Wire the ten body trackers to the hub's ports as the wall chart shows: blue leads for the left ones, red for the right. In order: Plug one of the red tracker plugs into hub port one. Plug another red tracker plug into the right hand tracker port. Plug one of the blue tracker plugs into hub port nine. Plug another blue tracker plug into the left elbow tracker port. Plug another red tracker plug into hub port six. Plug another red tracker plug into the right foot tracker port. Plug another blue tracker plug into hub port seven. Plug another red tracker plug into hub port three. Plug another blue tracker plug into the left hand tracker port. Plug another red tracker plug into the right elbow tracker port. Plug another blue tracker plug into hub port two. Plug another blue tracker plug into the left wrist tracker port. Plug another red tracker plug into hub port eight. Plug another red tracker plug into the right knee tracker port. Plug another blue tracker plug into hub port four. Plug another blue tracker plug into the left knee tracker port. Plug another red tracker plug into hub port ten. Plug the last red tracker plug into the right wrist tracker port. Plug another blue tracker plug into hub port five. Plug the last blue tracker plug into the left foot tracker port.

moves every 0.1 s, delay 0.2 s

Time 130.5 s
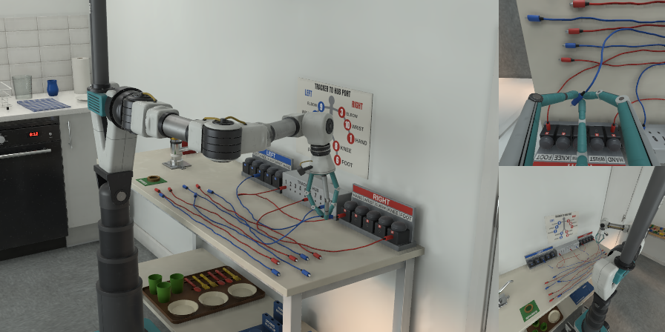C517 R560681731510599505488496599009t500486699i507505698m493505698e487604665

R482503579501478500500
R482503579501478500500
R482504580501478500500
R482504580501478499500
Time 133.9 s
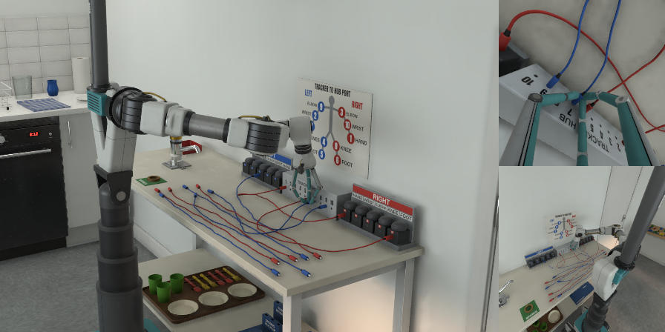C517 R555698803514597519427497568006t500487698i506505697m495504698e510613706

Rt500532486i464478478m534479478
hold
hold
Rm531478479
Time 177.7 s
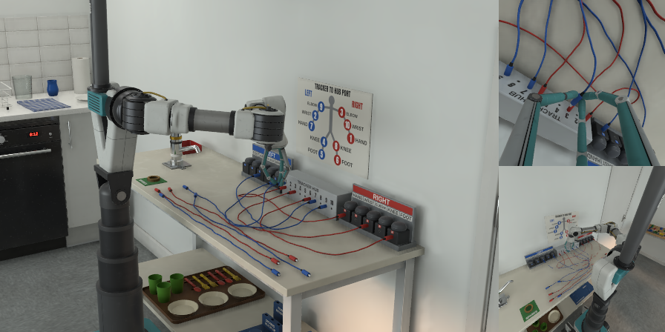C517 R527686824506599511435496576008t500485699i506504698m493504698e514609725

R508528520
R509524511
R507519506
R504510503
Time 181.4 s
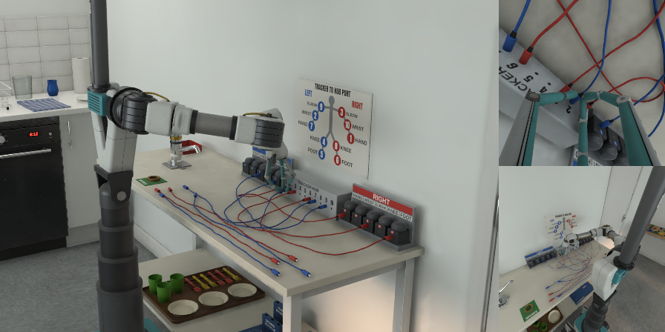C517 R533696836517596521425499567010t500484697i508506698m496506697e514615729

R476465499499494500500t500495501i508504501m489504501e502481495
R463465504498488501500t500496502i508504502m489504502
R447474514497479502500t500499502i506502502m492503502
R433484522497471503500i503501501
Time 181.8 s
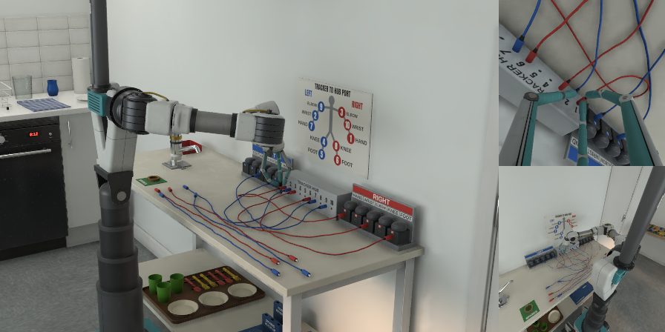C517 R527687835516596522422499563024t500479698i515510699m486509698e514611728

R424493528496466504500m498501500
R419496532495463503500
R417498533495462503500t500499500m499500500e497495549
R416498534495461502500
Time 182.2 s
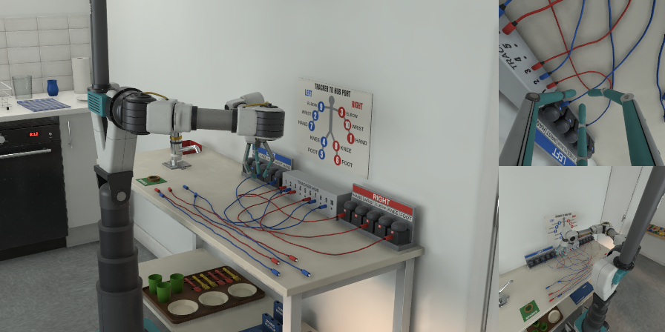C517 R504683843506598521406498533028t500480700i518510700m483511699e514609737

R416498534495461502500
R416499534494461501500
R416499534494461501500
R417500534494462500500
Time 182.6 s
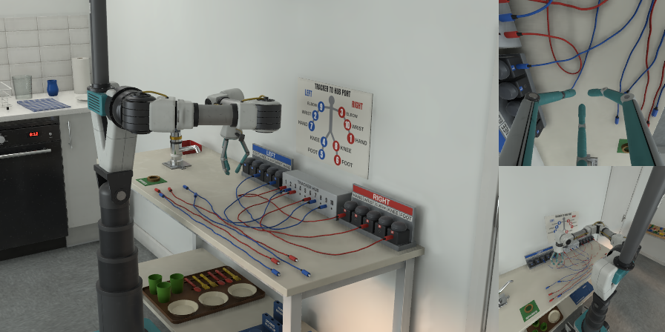C517 R477683853496599516401497490029t500479700i518510700m482511699e512607756

R421504532495465500500
R427510529496470499500e471503560
R440521523498479499500e472509550
R453530518499487500500
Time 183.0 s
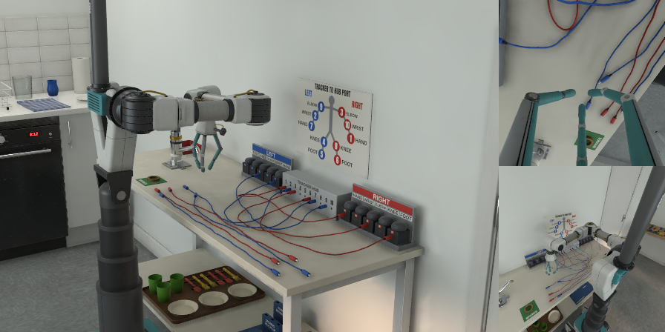C517 R451685863492599506412496452029t500479700i518510700m482511699e503607779

R468530512
R479525507
R489515504
hold
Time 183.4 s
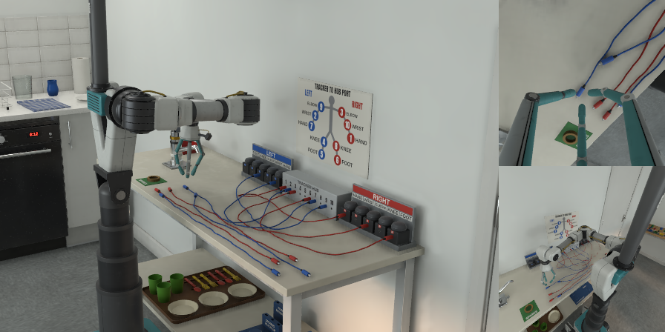C517 R439693867491600504418495442029t500479700i518510700m482511699e497611788

hold
hold
hold
hold
hold
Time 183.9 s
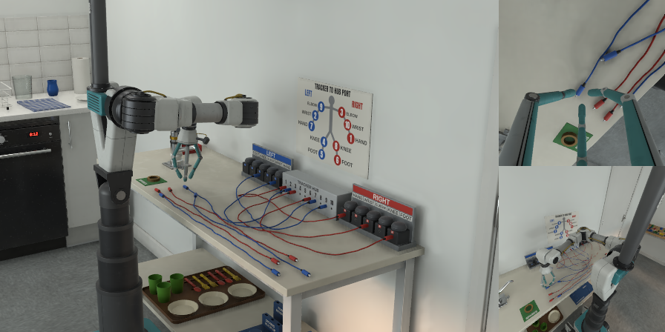C517 R438696868491599505418495442029t500479700i518510700m482511699e496613789

hold
hold
R499500500
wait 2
R499504499
R499509499500502499500
R499516499500503499500
R499520499500504500500
R499521499
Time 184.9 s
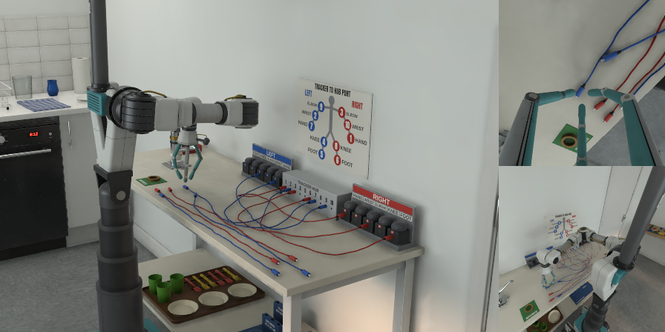C517 R438698868491600505418495443029t500479700i518510700m482511699e496615789

R499519499
R499514500
R499510500t500503500i497498500m502499500
R499507500t500505500i495497500m504498500
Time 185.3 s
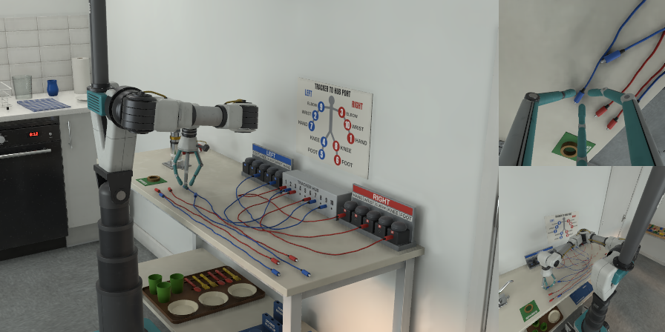C517 R438704867491599505416495445029t500479700i518510700m482511699e495619789

R499506500t500505500m504498500
R499507500t500505500i496497500m504498500
Rt500505500i496497500m504497500
Rm504497500
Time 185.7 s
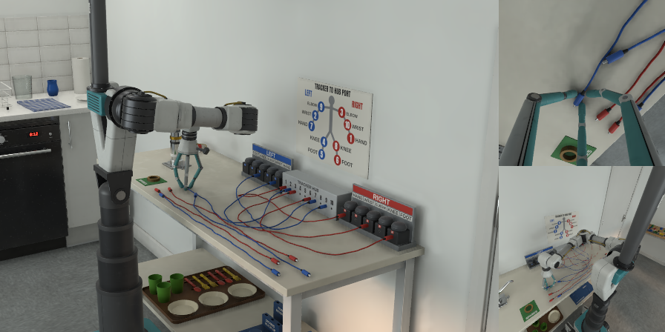C517 R438706867491599505416496446020t500483699i513508699m486509699e495619789

R497507499t500499500i497497500m500499500
Rt500502499i498498499m503498498
Rt500508498i492494497m510494496
Rt500513496i487492495m515491494
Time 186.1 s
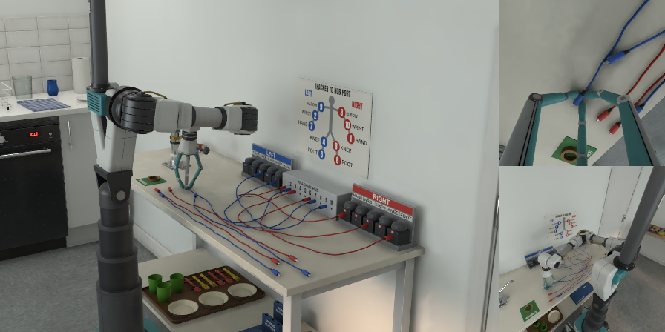C517 R438706868492600506416496445015t500484699i510506699m488508700e495619789

Rt500514496i486491494m513491495
R496504498i488491494m509492496
R496502498i488490495m507491497
R497498498i489490495
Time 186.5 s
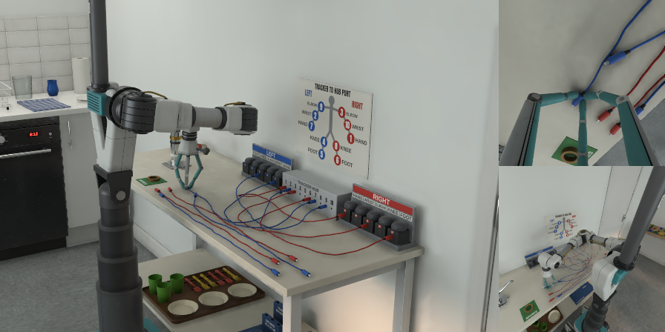C517 R438706868492600506416496446008t500486698i507506698m494506697e495619789

R498494499499501500500
R501487501499504500500
R505479503500509500500t500512496i493490496m505492497
R512471505500517500500t500510497i496491497m502493498
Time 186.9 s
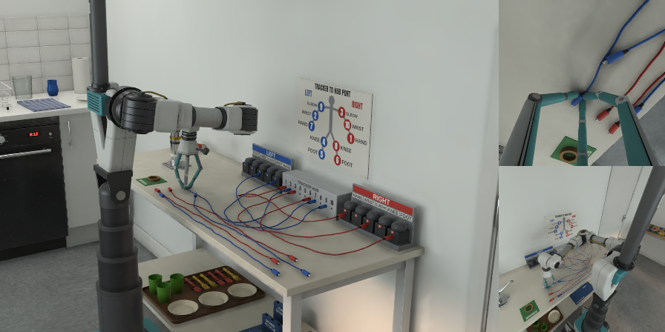C517 R438705867492600505416496446008t500486698i506506698m493505698e495619789

R517465507501525500500e508481493
R522460508501531500500i496491497
R525457509501534500500t500511496m502493498
R528459509501535500500
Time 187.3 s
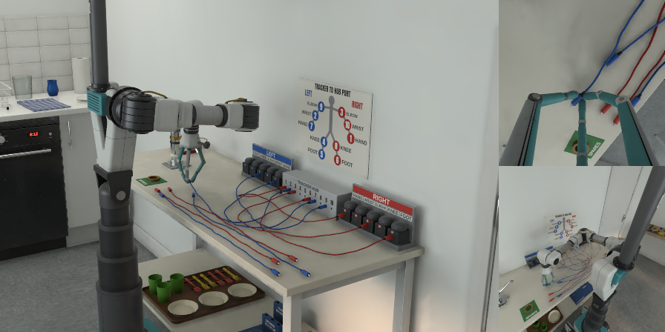C517 R442696869493599507407496463009t500485699i507505698m493505698e497613787

R532462508501536500500
R541473503501535500500
R551483497501533500500i497491497m501494498
R561494491501532499500
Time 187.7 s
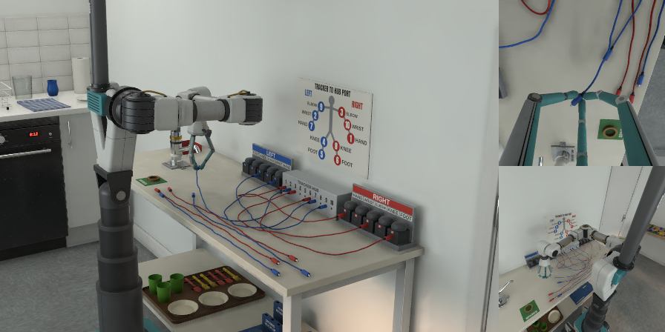C517 R452684872496599511400496502009t500485698i507505698m493505698e500608783

R569502488500531499500e516498469
R572506486500530499500
R573508485500530499500t500512496m500493499
R572509486501529499500
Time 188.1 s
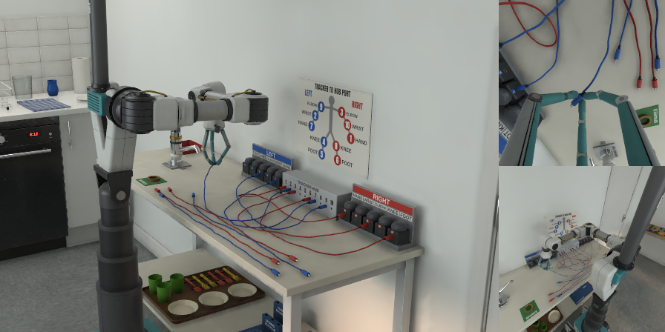C517 R472682870500599512407496537009t500485698i507505698m492505698e505607774

R568511487501527499500
R558516492501522499500
R546521497500516499500
R532526502
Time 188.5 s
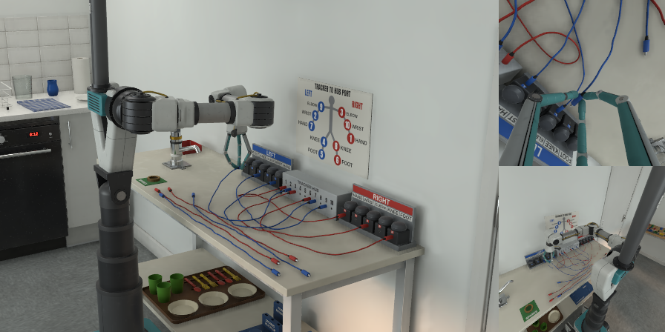C517 R496685865504599512423496564009t500485698i507505698m492505698e509609766

R521528506
R513525506
R508518505e497507505
R504510503
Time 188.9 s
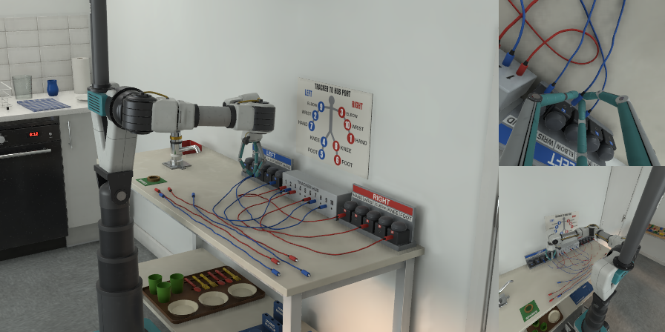C517 R507694866506599511431496572009t500485698i507505698m492505698e508614767

hold
R499501501
hold
hold
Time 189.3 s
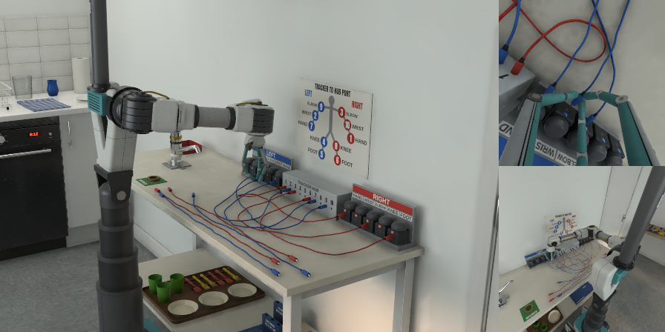C517 R509697867506599511431496572009t500485698i507505698m492505698e508614767

hold
R501499503500501500500t500518494i489486494m508488496
R504499505499502501500t500525490i481480488m518482490
R505499505t500526490i480479488
R505499504t500526489
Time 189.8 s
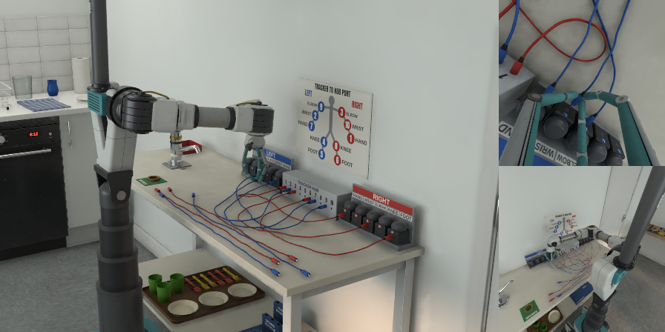C517 R509698867506599511431496572008t500486698i506505698m493504698e507614768

R504498503t500527489i482480488m516483491
R503498503501500499500
R503498503502498497500
R503499503503497495500
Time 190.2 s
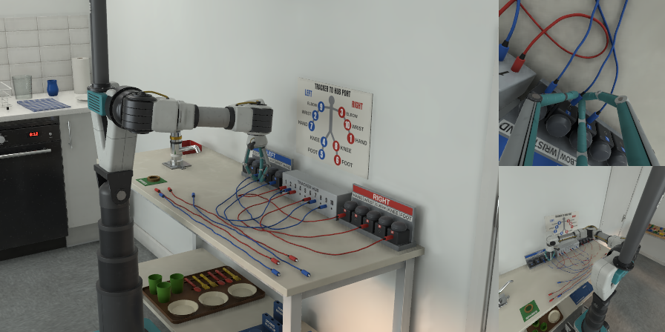C517 R511698869505599510432496573006t500486698i505504697m493504698e507614769

R503499502504496493500i483479488m515483491
R504499502505496493500t500529488i481478487m516482490
R505498503505496493500t500532486i477475484m520480488
R505498504505496493500t500536483i473473481m523478485
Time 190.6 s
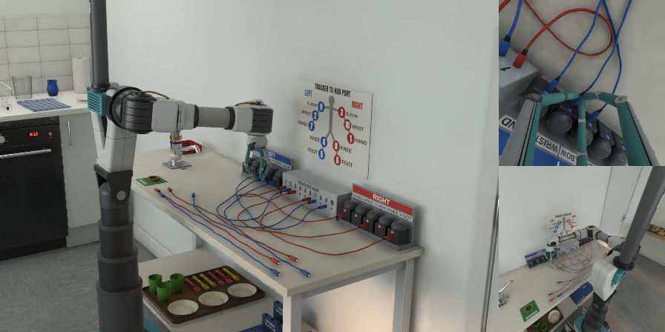C517 R512697869510599514429497571006t500486698i506504697m494504698e507615768

R507497505504497494500i471472479m525477484
R508497506504497495500t501533485m524477484
hold
R506497504502499497500
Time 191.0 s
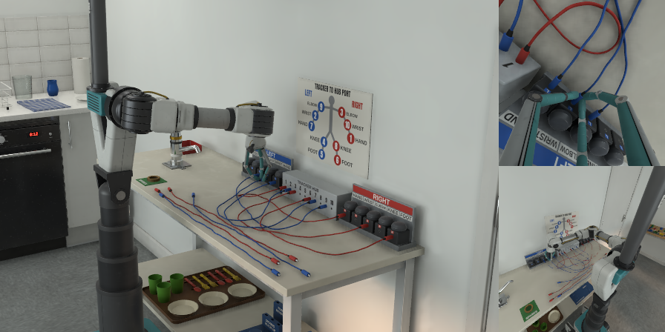C517 R514697870516597519427499568005t500487698i505504697m494504697e508615766

Ri472471480m522477485
hold
Rt500532486i465479479m534480479
hold
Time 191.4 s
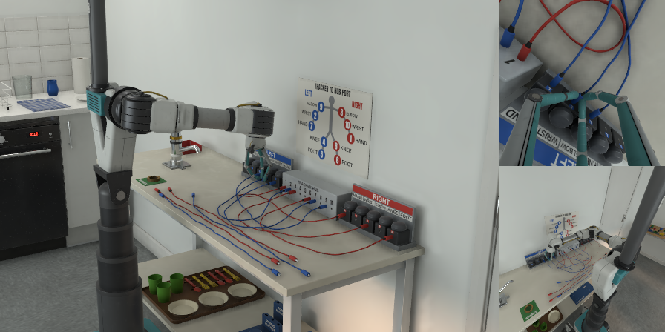C517 R514697870517596520426499567005t500486698i506504697m495503697e508616765

R503497503
R499497500
R496498499t500516494i482488491m517489491
R494498498t500499500i500500501m500499500
R493498497i501501500m499500500
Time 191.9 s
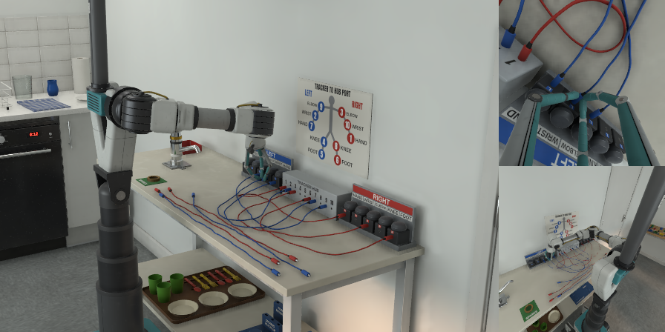C517 R514697870517596521426499567005t500487697i505506697m496505697e508616764

Rt500499500i502501500m499501500
R494497497t500499500i503501500m499501500
R495495498
R495488498
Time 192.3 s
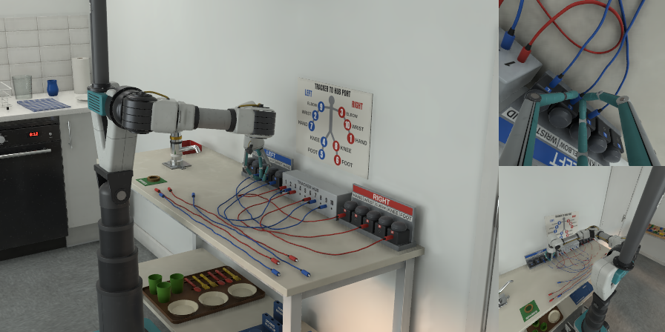C517 R512697869518596521426499567010t500484698i507507698m494506698e509616763

R492479496t500499500i503501500m498501500
R485470494500498500500t500495501i508503501m491504501e504482495
R476465492499495501500i508503501m490504501
R462468492498488502500t500497501i506502501m492503501
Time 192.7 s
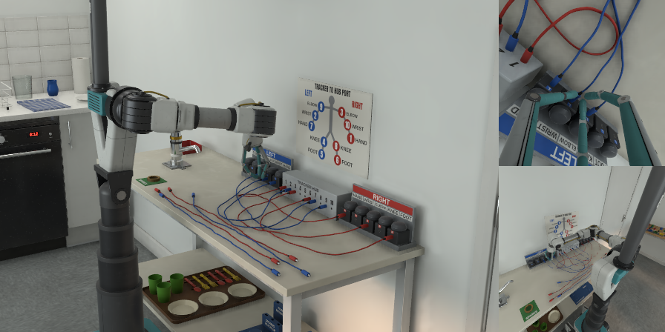C517 R510692868518596521425499567016t500482698i511509698m491507698e510613762

R446477493497481503500i503501501m496501501
R433487494496475503500
R425493495496470503500
R421497496495468504500i501500500e495496516
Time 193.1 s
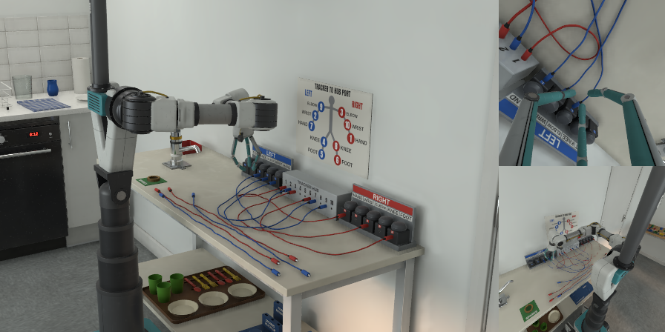C517 R495684866512597522415499553028t500479699i517511699m483510699e510608761

R420498496495467504500e493496521
R419499496494467503500e491495526
R418499495494467502500
R418499495494467502500
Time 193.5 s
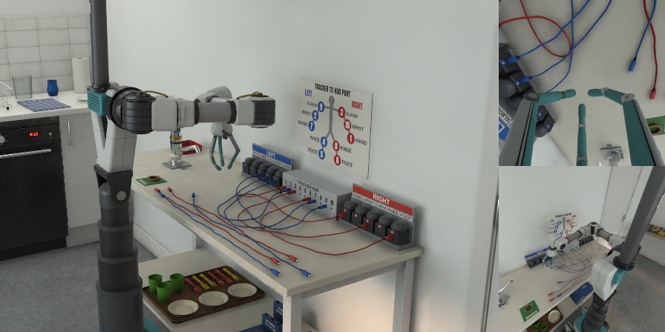C517 R469683864501598519402498519029t500479699i518511699m482510699e508607768

R419499496494467501500
R422502496494469501500
R428508497495473501500
R439517497496480500500
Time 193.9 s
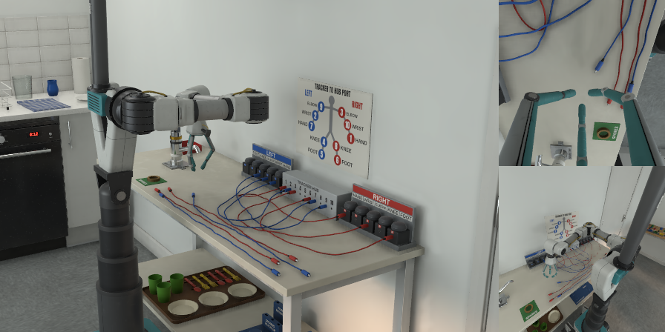C517 R443683862495599511402497483029t500479699i518511699m482510699e502606781

R452527497498487500500
R465530498
R476527498
R485519499
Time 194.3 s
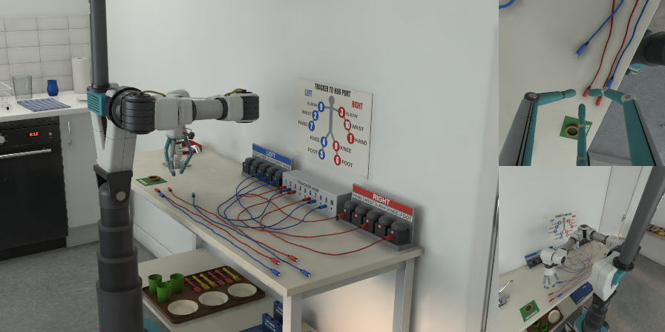C517 R426691860493600507406496465029t500479699i518511699m482510699e495610791

hold
hold
hold
hold
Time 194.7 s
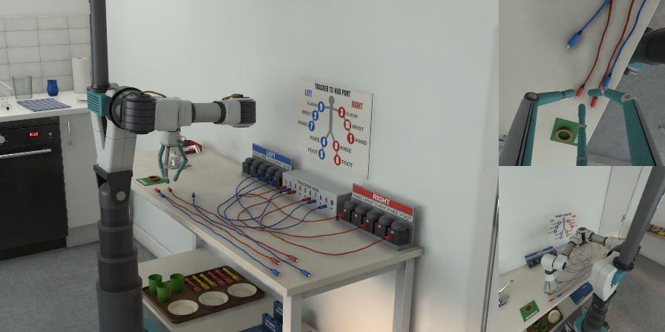C517 R422696860493600507407496465029t500479699i518511699m482510699e494614792

R499504500
R499509501
R498517501
R498521501500499500500
R498522500
